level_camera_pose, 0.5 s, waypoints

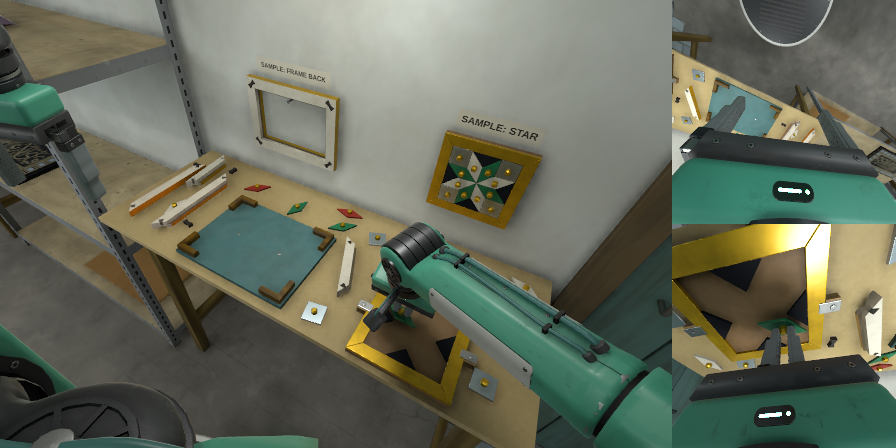R 148 543 356, 13 97 22, -86 0 51, 11. L -354 266 350, 0 100 0, -98 0 20, 110. Camera 1325, 3 68 73, 100 -4 0
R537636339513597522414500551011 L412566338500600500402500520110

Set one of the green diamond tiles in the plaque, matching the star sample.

R537638339513597523413500550000
